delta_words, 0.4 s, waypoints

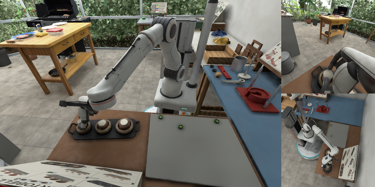R -311 510 419, -40 90 -17, -37 1 93, 17, tips 24 39 155, 25 91 157, 9 64 89, -15 61 79, -31 60 73. Camera 580, -2 63 78, 100 3 0

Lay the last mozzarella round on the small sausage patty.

R left 6 down 12 away 3 cw 1 tipleft 1 close 15t501505498i500496499m500500500r501500500l501499500
